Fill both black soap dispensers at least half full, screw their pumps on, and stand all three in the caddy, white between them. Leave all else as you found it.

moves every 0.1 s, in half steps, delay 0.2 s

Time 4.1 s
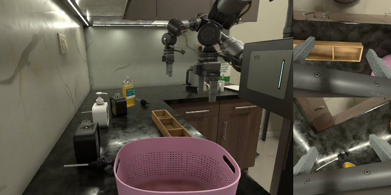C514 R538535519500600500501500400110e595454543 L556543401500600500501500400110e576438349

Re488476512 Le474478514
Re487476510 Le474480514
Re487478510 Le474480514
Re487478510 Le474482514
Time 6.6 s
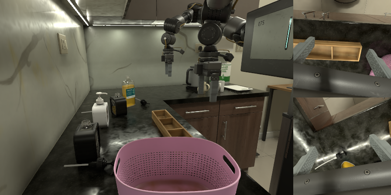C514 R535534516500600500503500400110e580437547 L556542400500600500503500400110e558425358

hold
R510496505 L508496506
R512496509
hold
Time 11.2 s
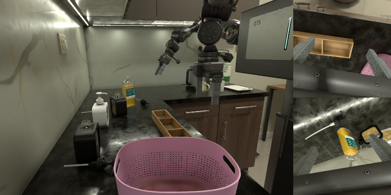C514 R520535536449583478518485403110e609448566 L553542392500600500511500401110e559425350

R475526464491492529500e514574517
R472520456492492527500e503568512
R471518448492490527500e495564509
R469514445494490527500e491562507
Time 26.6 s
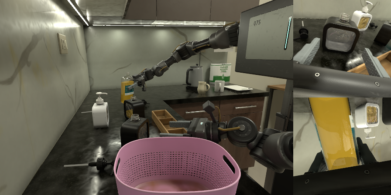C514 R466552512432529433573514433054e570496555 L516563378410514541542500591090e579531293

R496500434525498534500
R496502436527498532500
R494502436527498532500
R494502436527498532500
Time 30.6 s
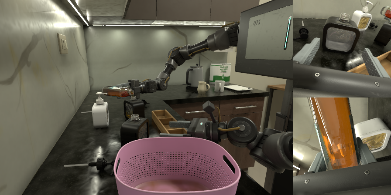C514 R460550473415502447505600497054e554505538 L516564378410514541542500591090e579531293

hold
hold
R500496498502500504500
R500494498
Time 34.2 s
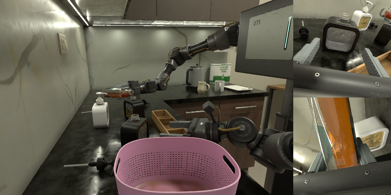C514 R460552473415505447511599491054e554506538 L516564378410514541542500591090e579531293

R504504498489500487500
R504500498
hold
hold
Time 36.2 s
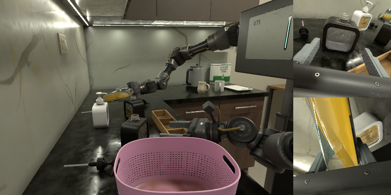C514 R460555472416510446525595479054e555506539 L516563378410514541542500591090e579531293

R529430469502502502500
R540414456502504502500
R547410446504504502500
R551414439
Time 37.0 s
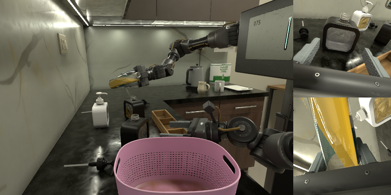C514 R473531459414512450524595480054e556493544 L516563378410514541542500591090e579531293

R533506397500500500500e450530432
R523526396500502500500e446546414
R511540397498504500500e449558402
R497550400498506500500
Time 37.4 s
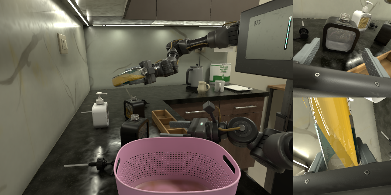C514 R480527441414513451525595480054e548495535 L516563378410514541542500591090e579531293

R484556407498510502500
R471560418500514504500
R461562425498516504500e484566387
R458562437498516504500e491554396
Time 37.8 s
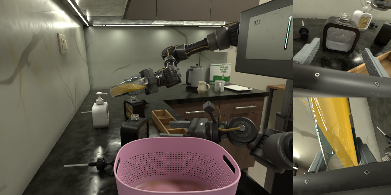C514 R480536421412512454525594478054e540507515 L516564378410514541542500591090e579531293

R463558449500514504500
R477544470
R491526487500504502500
R498512500
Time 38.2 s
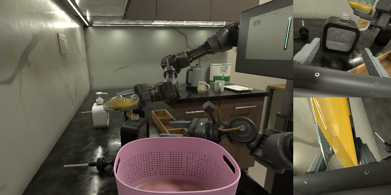C514 R472549408408510463520595475054e538519494 L516564378410514541542500591090e579531293

hold
hold
R500496500
hold
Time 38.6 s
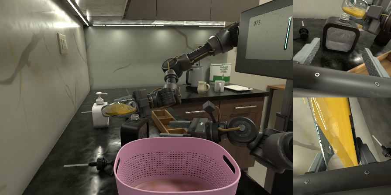C514 R470553406407510465520595474054e539522491 L516563378410514541542500591090e579531293

hold
hold
R500496502
R500496502502500500500
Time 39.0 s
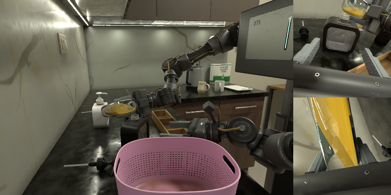C514 R470553406407510465520595474054e538522491 L516564378410514541542500591090e579531293

hold
hold
hold
R500498500
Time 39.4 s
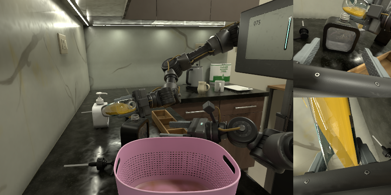C514 R470553407407511465520595475054e538522491 L516564378410514541542500591090e579531293

hold
hold
R502496500507500507500
R500494502515500513500
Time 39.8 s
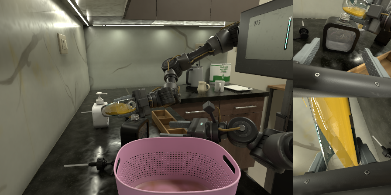C514 R470553407407511465520595475054e538522491 L516564378410514541542500591090e579531293

R500488502524502520500
R500480502530502523500
R502478500528500522500e490484481
R500480500524500518500e491484485
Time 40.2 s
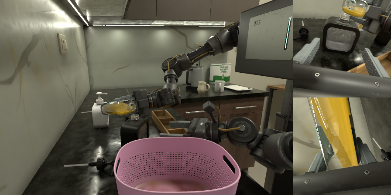C514 R470552407406507466513598483054e538522490 L516563378410514541542500591090e579531293

R502484498515500513500e495492488
R502488498511500509500e497496492
R502492500507500505500e498496496
R500494500e498496498
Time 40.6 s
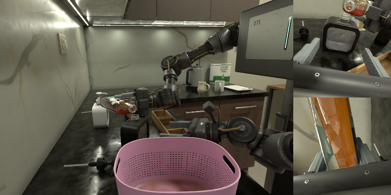C514 R470549407406501467501600499054e537519487 L516564378410514541542500591090e579531293

Re498496498
R500496500500500502500
R502496502
R502496500502500502500
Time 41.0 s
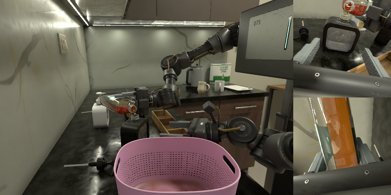C514 R470548407406500467499600502054e536519486 L516564378410514541542500591090e579531293

hold
R500496500
R500496500500500502500
hold
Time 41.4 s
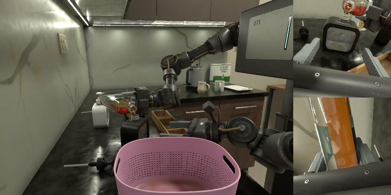C514 R470548407406500467499600503054e536519486 L516563378410514541542500591090e579531293

R502496500502500502500
hold
R502494502502500502500
hold
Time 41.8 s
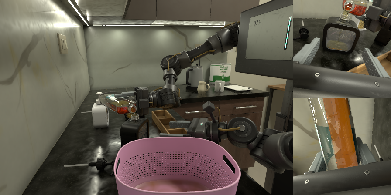C514 R470548407406499467498600503054e536519486 L516564378410514541542500591090e579531293

hold
hold
R500496500502500502500
hold
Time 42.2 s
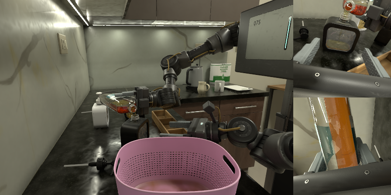C514 R470547407406499467498600504054e536518486 L516563378410514541542500591090e579531293

hold
R502496500500500502500
hold
R502498500502500502500
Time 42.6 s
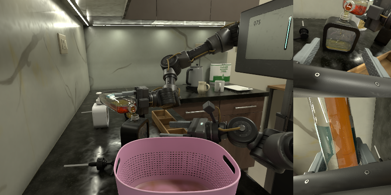C514 R470547407406499467497600505054e536518486 L516563378410514541542500591090e579531293

hold
R500496500502500502500
hold
hold
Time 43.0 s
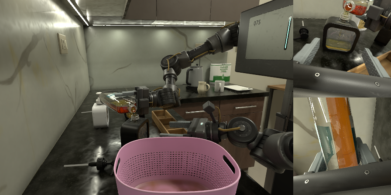C514 R470547407406498467496600506054e536518486 L516563378410514541542500591090e579531293

R502496500
R502496500502500502500
hold
hold
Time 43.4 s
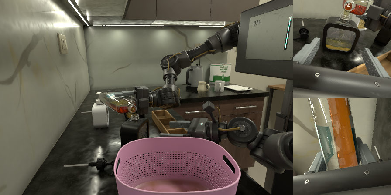C514 R470547407406498467496600506054e536518486 L516563378410514541542500591090e579531293

hold
R502496500502500502500
hold
hold
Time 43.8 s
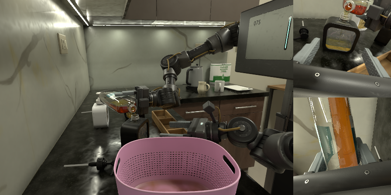C514 R470547407406498467495600507054e536518485 L516563378410514541542500591090e579531293

R500496500500500502500
hold
hold
R502498500502500502500
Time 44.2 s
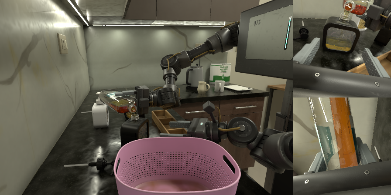C514 R470546407406498467495600508054e536518485 L516563378410514541542500591090e579531293

R502496500
Re502506504
hold
hold
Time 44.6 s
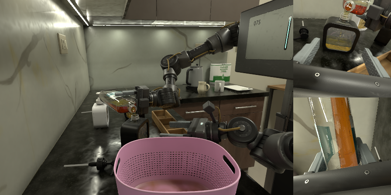C514 R470546407406497466494599508054e536518485 L516563378410514541542500591090e579531293

hold
hold
hold
hold
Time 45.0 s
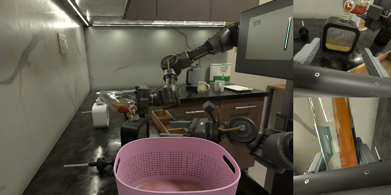C514 R470546407406497466494599509054e536519486 L516563378410514541542500591090e579531293

R500496500502500502500
R502492500504500504500
R502492498504500504500
hold
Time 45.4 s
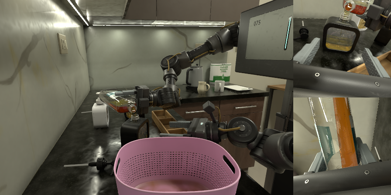C514 R470546407406497466494599509054e536519486 L516563378410514541542500591090e579531293

R500498500502500502500
R500498500
hold
R502496500502500502500
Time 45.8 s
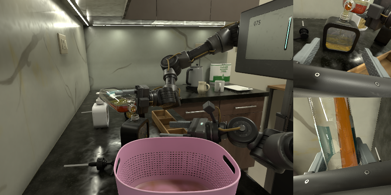C514 R470545407406496466492599511054e536518485 L516563378410514541542500591090e579531293

hold
R502496500
hold
R500496500500500502500e507510505
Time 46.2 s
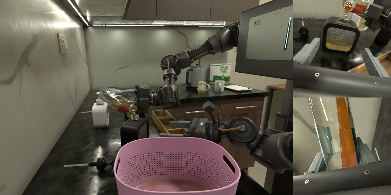C514 R470545407406496466491599512054e536518485 L516563378410514541542500591090e579531293

Re509516507
R502498500502500502500
R502498500
hold
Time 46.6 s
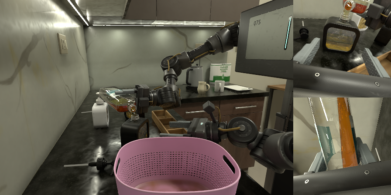C514 R470544406406495466490599513054e537520486 L516563378410514541542500591090e579531293

R500496500
R502496500500500502500
hold
hold
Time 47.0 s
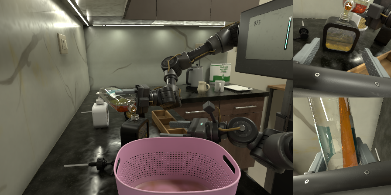C514 R470544406406495466490599514054e537520486 L516563378410514541542500591090e579531293

R500498500502500500500
hold
hold
R500498502500500502500
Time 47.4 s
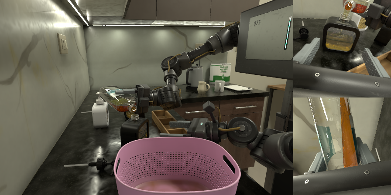C514 R470544406406495466490598514054e537520486 L516563378410514541542500591090e579531293

hold
R502498500
hold
hold
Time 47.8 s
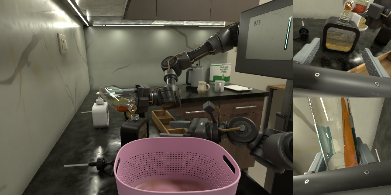C514 R470544407406494466489598515054e537520486 L516563378410514541542500591090e579531293

hold
hold
hold
R500496500502500502500
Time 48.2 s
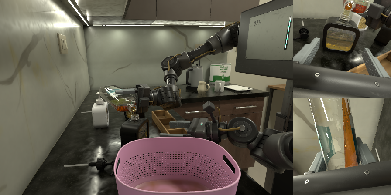C514 R470544406406494466489598515054e537520486 L516563378410514541542500591090e579531293

hold
R502496500502500502500
R502496500502500502500
hold
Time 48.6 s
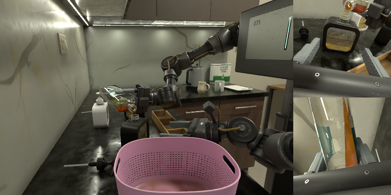C514 R470544406406494466488598516054e537520486 L516563378410514541542500591090e579531293

hold
hold
R500498500502500502500
hold
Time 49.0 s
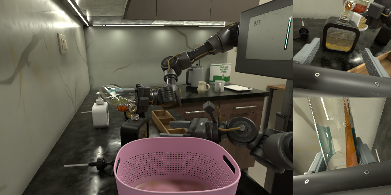C514 R470543406406494466488598517054e537520486 L516563378410514541542500591090e579531293

R502496500
hold
hold
R498506502493500495500
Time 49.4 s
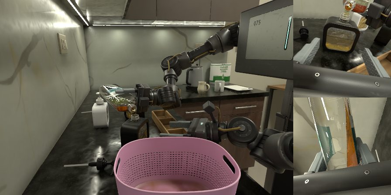C514 R470543406406493466487598518054e536520486 L516563378410514541542500591090e579531293

R496514502487500489500
R496522504480500484500
R498524504476500482500
R500526504476500482500
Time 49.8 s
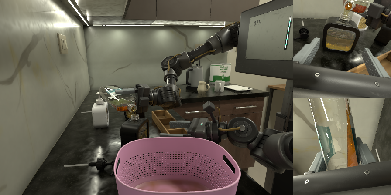C514 R470544406406495466489598515054e537520486 L516563378410514541542500591090e579531293

R500528502476500482500
R500526500476500482500
R500524500476500482500
R502520500480500484500
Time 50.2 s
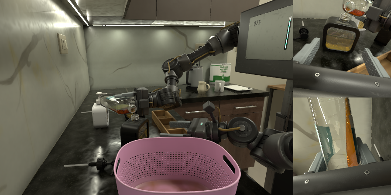C514 R470550407406501467502600498054e539524488 L516563378410514541542500591090e579531293

R502512500485500489500
hold
R502500500498498498500
hold
